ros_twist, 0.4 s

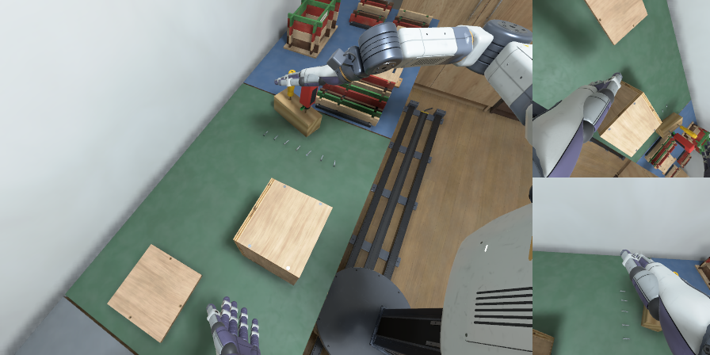R 538 -265 281, 13 40 -91, 92 -39 -4, 29, tips 55 104 74, 27 143 97, 4 153 102, -17 145 97, -40 123 85. L 432 170 289, 19 -97 -15, -37 -21 91, 28, tips 55 -104 75, 26 -139 103, 5 -153 102, -18 -144 98, -40 -123 85. Base. Camera 376 175 773, 26 -40 -88, -87 -49 -3

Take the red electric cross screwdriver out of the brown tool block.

right_twist: {linear: {x: 0.061, y: -0.229, z: -0.020}, angular: {x: -0.53, y: 0.15, z: 0.13}}
right_gripper: {position: 0.029}
right_thumb: {thumb_x: 0.000, thumb_y: 0.000, thumb_z: 0.000}
right_index: {index_x: 0.000, index_y: 0.000, index_z: 0.000}
right_middle: {middle_x: 0.000, middle_y: 0.000, middle_z: 0.000}
right_ring: {ring_x: 0.000, ring_y: 0.000, ring_z: 0.000}
right_little: {little_x: 0.000, little_y: 0.000, little_z: 0.000}
left_twist: {linear: {x: 0.000, y: 0.001, z: 0.000}, angular: {x: 0.00, y: 0.01, z: 0.00}}
left_gripper: {position: 0.028}
left_thumb: {thumb_x: 0.000, thumb_y: 0.000, thumb_z: 0.000}
left_index: {index_x: 0.000, index_y: -0.005, index_z: -0.005}
left_middle: {middle_x: 0.000, middle_y: 0.000, middle_z: 0.000}
left_ring: {ring_x: 0.000, ring_y: 0.000, ring_z: 0.000}
left_little: {little_x: 0.000, little_y: 0.000, little_z: 0.000}
cmd_vel: {linear: {x: 0.000, y: 0.000}, angular: {z: 0.000}}
